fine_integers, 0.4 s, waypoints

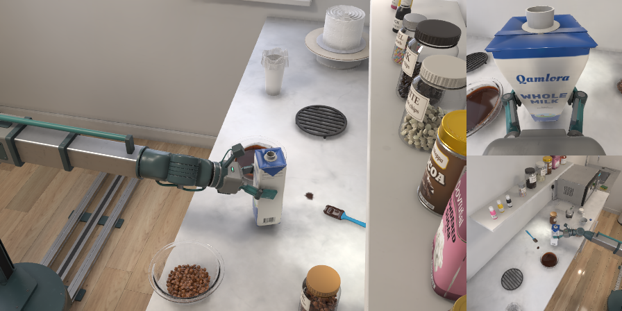R 989 65 152, 87 35 -34, 36 -93 -4, 66. Camera 1087 -804 986, -16 74 -65, 98 22 0
98865,6492,15190,-23558,-3983,-16418,6609

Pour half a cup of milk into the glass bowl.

90417,446,15585,-22549,214,-15670,5897
